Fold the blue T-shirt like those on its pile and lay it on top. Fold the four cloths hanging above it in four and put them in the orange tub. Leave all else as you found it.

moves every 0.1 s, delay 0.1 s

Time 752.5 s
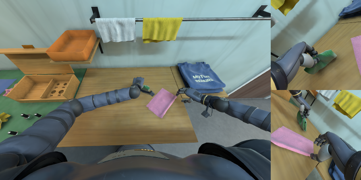C554 R578636331476592531442461571040t515520624i521574625m504574626r488575622l472577609e636560241 L508637361509593536478537410000t517458623i521442626m504443625r488448621l472446609e421600296 E497554

L477478497504499499500t500488496
L477478497504498499500e477491497
L477479496504498499500i499511496m501504499
L477479495504498500500r500501500
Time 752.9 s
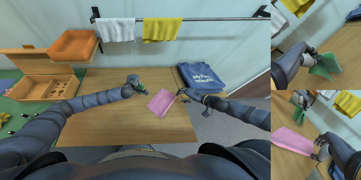C554 R578636332476592531442461571040t515520624i521574625m504574626r488575622l472577609e636560241 L498628360509590543482544412000t517457623i521442626m504443625r488448621l472447609e411598294 E497554

L476479494503498500500t500488495m501505498l501501500
L476479494503498500500i499512496m500505498
L475481494503497500500
L475482493503497499500e479490492
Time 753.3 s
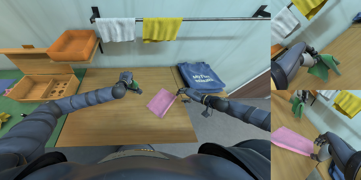C554 R578636332476592531442461571040t515520624i521574625m504574626r488575622l472577609e636560241 L487617357508587549485549414000t517457623i521442626m504444625r488449621l473447609e400594290 E497554

L475482492502498499500
L475483492501498500500
L477485493501497500500
L480488494
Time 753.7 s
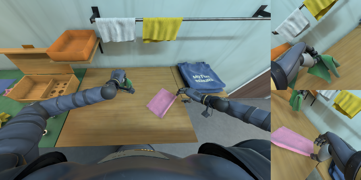C554 R578636332476592531442461571040t515520624i521574625m504574626r488575622l472577609e636560241 L476610354507586551488552415000t517458623i521442626m504444625r488449621l473448609e391589285 E497554

L484491495500499500500
L489494497500499500500
L495497499
hold
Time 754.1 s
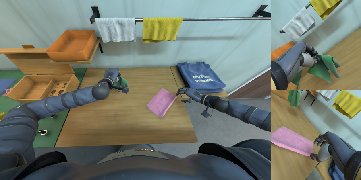C554 R578636332476592531442461571040t515520624i521574625m504574626r488575622l472577609e636560241 L470606352506585552490552415000t517458623i521442626m504444625r488449621l473448609e387587283 E497554

L500500500
hold
hold
hold
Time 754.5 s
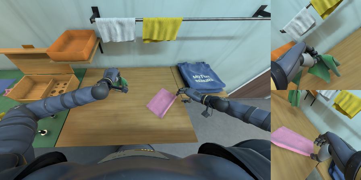C554 R578636331476592531442461571040t515520624i521574625m504574626r488575622l472577609e636560241 L470606352506585552490552415000t517458623i521442626m504444625r488449621l473448609e387587283 E497554

hold
hold
hold
hold
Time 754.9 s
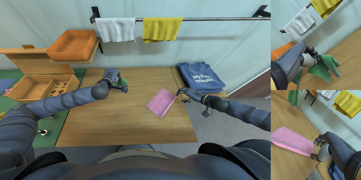C554 R578636331476592531442461571040t515520624i521574625m504574626r488575622l472577609e636560241 L470606352506585552490552415000t517458623i521442626m504444625r488449621l473448609e387587283 E497554

L495493497
L489485495499499500500e491487499
L483476493497498501500
L478470491496499501500
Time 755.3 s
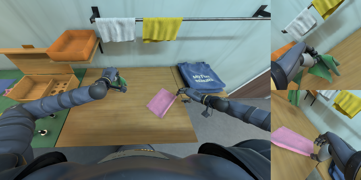C554 R578636331476592531442461571040t515520624i521574625m504574626r488575622l472577609e636560241 L467603351506586551491552415000t517458623i521442626m504444625r488449621l473448609e385585282 E497554

L476467491497499500500
L476467492497498500500
L475468494496498500500
L475468495496498501500e482473489
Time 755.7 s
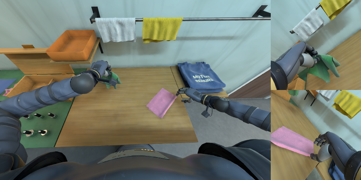C554 R578636332476592531442461571040t515520624i521574625m504574626r488575622l472577609e636560241 L458590347504588547493547412000t517458623i521442626m504444625r488449621l473448609e377575279 E497554

L474468496496498501500e484472488
L474468496496498500500
L473469497496498500500
R499499500500499500500 L473468499496498500500
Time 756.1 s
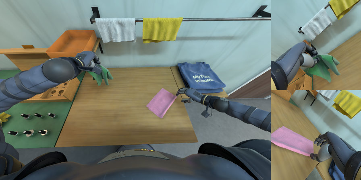C554 R578637331476592531442461571040t515520624i521574625m504574626r488575622l472577609e636560241 L446576345502591542495542409000t517458623i521442626m504444625r488449621l473448609e371564274 E497554

L473468500496498500500
R500500500 L473469501496498500500
L474469501496498500500
L474468502496497500500
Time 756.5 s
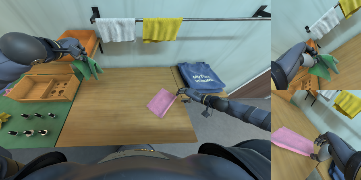C554 R578636331475592531441461571040t515520624i521574625m504574626r488575622l472577609e636560241 L435563345501593537497537407000t517458623i521442626m504444625r488449621l473448609e367557268 E497554

L473468503496497500500
L472469504496497500500
L471471505496497501500
L471473507496498501500
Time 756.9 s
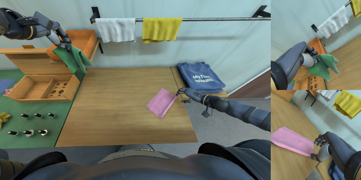C554 R578637331475592531441461571040t515520624i521574625m504574626r488575622l472577609e636560241 L421548346500595530502530405000t517458623i521442626m504444625r488449621l473448609e366550267 E497554

L470477511495499500500
L469482517495499500500
L473488526496499500500e507492513
L478493533496499500500
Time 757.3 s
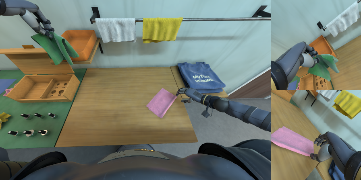C554 R578636331475592531441461571040t515520624i521574625m504574626r488575622l472577609e636560241 L408538352499597523503523403000t517458623i521442626m504444625r488449621l473448609e367547271 E497554

L483496538497500500500
L488498540497500500500
L492500541497500501500
L495503540497500501500
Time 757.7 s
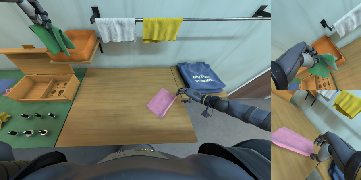C554 R578636331475592531441461571040t515520624i521574625m504574626r488575622l472577609e636560241 L402537366500598518503518402000t517458623i521442626m504444625r488449621l473448609e372545280 E497554

L496505536497499500500
L497506531498499500500
L498506524
L500504516499500500500
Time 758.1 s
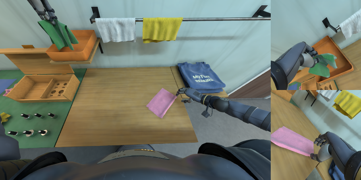C554 R578636331475592531441461571040t515520624i521574625m504574626r488575622l472577609e636560241 L400539383500599513504513401000t517458623i521442626m504444625r488449621l473448609e382542292 E497554

L500501508
L500500502
hold
hold
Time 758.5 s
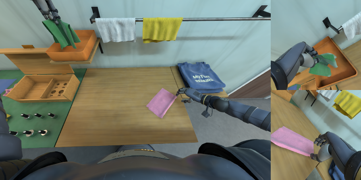C554 R578636331475592531441461571040t515520624i521574625m504574626r488575622l472577609e636560241 L400540386500599512504512401000t517458623i521442626m504444625r488449621l473448609e384542293 E497554

hold
hold
hold
hold
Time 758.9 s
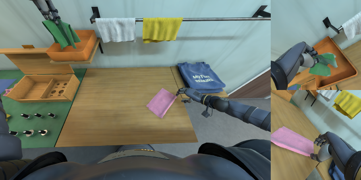C554 R578636331475592531441461571040t515520624i521574625m504574626r488575622l472577609e636560241 L400540386500599512504512401000t517458623i521442626m504444625r488449621l473448609e384542293 E497554

hold
hold
hold
hold
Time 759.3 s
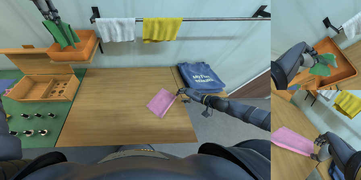C554 R578636331475592531441461571040t515520624i521574625m504574626r488575622l472577609e636560241 L400540386500599512504512401000t517458623i521442626m504444625r488449621l473448609e384542293 E497554

hold
hold
L498503497
L496506494
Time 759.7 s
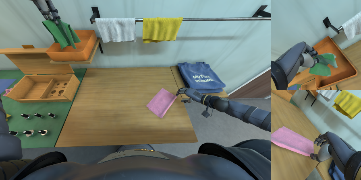C554 R578636331475592531441461571040t515520624i521574625m504574626r488575622l472577609e636560241 L400540385500599512504512401000t517458623i521442626m504444625r488449621l473448609e383542293 E497554

L495511491499500500500
L494515490498500500500
L494519491496500500500e491506490
L496519494495500500500
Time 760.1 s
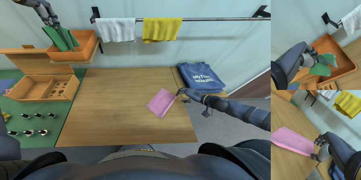C554 R578636331475592531441461571040t515520624i521574625m504574626r488575622l472577609e636560241 L397546382499600510504510401000t517458623i521442626m504444625r488449621l473448609e381545290 E497554

L498518501494500500500
L499517508494500499500
L500514515496500499500
L499511519497500500500
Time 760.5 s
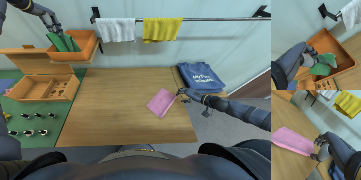C554 R578636331475592531441461571040t515520624i521574625m504574626r488575622l472577609e636560241 L396553383500600502504502400000t517458623i521442626m504444625r488449621l473448609e381546291 E497554

L499510519
L500509519
L499510519
L499510519
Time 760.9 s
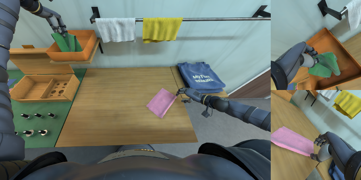C554 R578636331475592531441461571040t515520624i521574625m504574626r488575622l472577609e636560241 L396558391500600499504499400000t517458623i521442626m504444625r488449621l473448609e387545296 E497554

L499510519502500500500
L500510519
L499510518503500501500
L499510518504500501500
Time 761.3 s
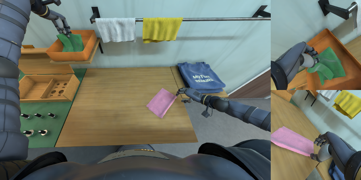C554 R578636331475592531441461571040t515520624i521574625m504574626r488575622l472577609e636560241 L396562400500600501504501400000t517458623i521442626m504444625r488449621l473448609e393545301 E497554

L499512517504500500500
L499513517504500500500
L499513516505500500500
L500513515505500500500
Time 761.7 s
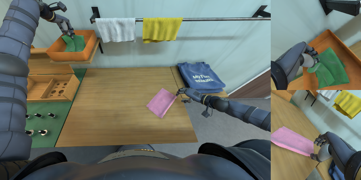C554 R578636331475592531441461571040t515520624i521574625m504574626r488575622l472577609e636560241 L395568407500600507503507400000t517458623i521442626m504444625r488449621l473448609e397546304 E497554

L499515514506500501500
L499516513506500501500
L499516511504500500500
L500514509503500500500
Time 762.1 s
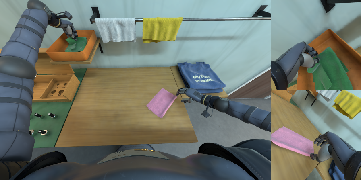C554 R578636331475592531441461571040t515520624i521574625m504574626r488575622l472577609e636560241 L395574414499599515503515401000t517458623i521442626m504444625r488449621l473448609e400550306 E497554

L500511506
L500507503502500500500
L500504501
hold
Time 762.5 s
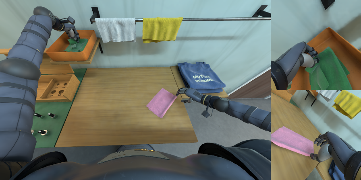C554 R578636331475592531441461571040t515520624i521574625m504574626r488575622l472577609e635560241 L395578416499598518503518402000t517457623i521442626m504444625r488449621l473448609e401552306 E497554

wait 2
Lt500489496i499511496
Lt499496498i500507497m500502499r500497500l499497500
L499501501t498507501i500499499m500496500r500491500l499492500
Lt498510501i500497499m500495500
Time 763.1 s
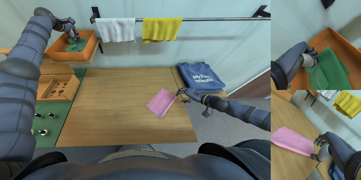C554 R578636331475592531441461571040t515520624i521574625m504574626r488575622l472577609e636560241 L395578416499598518503518402001t517459623i521442626m504443625r488446621l472445609e401552307 E497554

L500500501t498510502m500495500r500493500l500493500
Lt499507501m500498500l501495500
Lt499508501i500495500m500496500r500494500l501493500
L500499500t500508500
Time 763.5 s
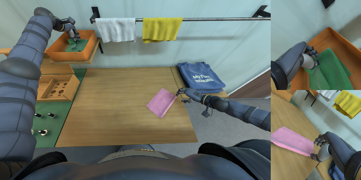C554 R578636331475592531441461571040t515520624i521574625m504574626r488575622l472577609e636560241 L395578416499598518503518402013t515467624i521439625m504439625r488439621l472437609e401552307 E497554

Lt500507500
Lt500505500
Lt500507500i500496500m500495500r500496500l500496500
L500498500t500507500
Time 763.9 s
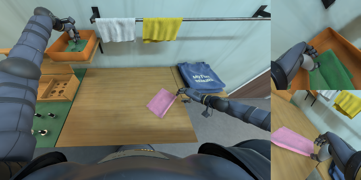C554 R578636331475592531441461571040t515520624i521574625m504574626r488575622l472577609e636560241 L395578417499598518503518402025t515475624i521434625m504435625r488434621l473432609e402552307 E497554

L500493500501500500500t500508500i500495500m500495500r500495500l500495500
L500486500
L500480499502500500500t501500500i500497500m500497500r500497500l500497500
L500478499t500497500m500498500
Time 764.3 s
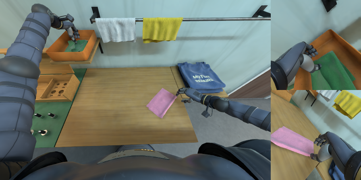C554 R578636331475592531441461571040t515520624i521574625m504574626r488575622l472577609e636560241 L395573417500598520503520402037t515482624i521429625m504429625r488429621l473427609e401550307 E497554

L499480496
L499481493l500499500
L497483491e489493493
L496486490
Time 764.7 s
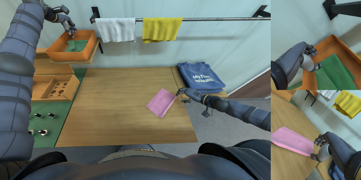C554 R578636331475592531441461571040t515520624i521574625m504574626r488575622l472577609e636560241 L395565415499598520503520402035t515479624i521428625m504428625r488428621l473426609e400547306 E497554

L497490490r500499500
L498493492
L499496496
hold
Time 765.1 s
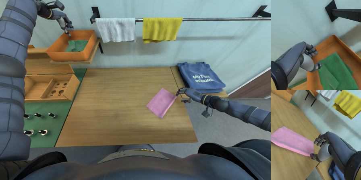C554 R578636331475592531441461571040t515520624i521574625m504574626r488575622l472577609e636560241 L394561411499598520503520402035t515479624i521428625m504428625r487427621l473426609e396546303 E497554

hold
hold
L502499496500496499500r500501500
L503500493500492498500l500501500
L503501489500488497500t501496500i500502500m500501500
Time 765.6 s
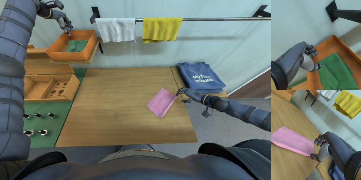C554 R578636331475592531441461571040t515520624i521574625m504574626r488575622l472577609e636560241 L394561410500598520507520402035t515479624i521428625m504428625r488427621l473426609e393547302 E497554

L504501487500485496500t500498500m500502500r500502500l500502500
L505501487499484496500t500496500m500501500l500501500
L505501487499484496500t500499500i500501500m500502500r500502500l500502500
L504502488500484496500t500496500i500502500m500501500l500501500
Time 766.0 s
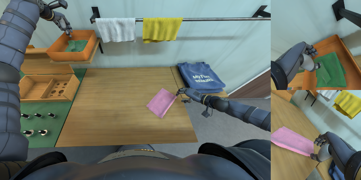C554 R578636331475592531441461571040t515520624i521574625m504574626r488575622l472577609e636560241 L396561405501598520529519406030t515475624i521430625m504430625r488429621l473427609e390550299 E497554

L504503488500484497500t500500501i500501500r500501500l500501500
L504504489500484497500t500497500i500502500m500501500
L503505490500483497500t500501500i500501500r500501500l500501500
L503507490500483497500
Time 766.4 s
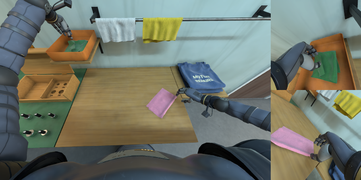C554 R578636331475592531441461571040t515520624i521574625m504574626r488575622l472577609e636560241 L398563400501598520549517415028t515474625i521432625m504431625r488430621l472428609e388551298 E497554

L503509490500484497500t499500500r500501500l500501500
L503512491500484498500t500500501m500501500l500501500
L502514492500485498500t500499500m500499500r500501500l500501500e502502502
L502518494499490499500m500501500
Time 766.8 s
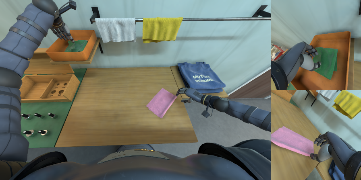C554 R578636331475592531441461571040t515520624i521574625m504574626r488575622l472577609e636560241 L399567396499598521570515430027t515474624i521432625m504432625r488431621l472429609e389553298 E497554

L501521497499495499500
L500522499
L499518500t500501500
L500513500500500500500
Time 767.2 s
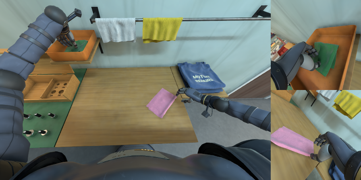C554 R578636331475592531441461571040t515520624i521574625m504574626r488575622l472577609e636560241 L399576394499598520577514437026t515473624i521432625m504432625r488432621l472430609e388557297 E497554

L500509500
hold
hold
hold
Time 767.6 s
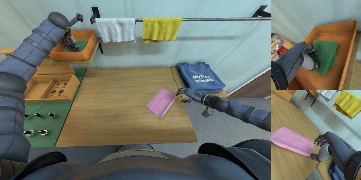C554 R578636332475592531441461571040t515520624i521574625m504574626r488575622l472577609e635560242 L399579395499598521577514437025t515473624i521432625m504432625r488432621l472430609e388558297 E497554

L500503500501500501500
L500503500502500502500
L500503500502500504500
L500503500503499505500t500503501i500499500m500499500r500499500l500499500
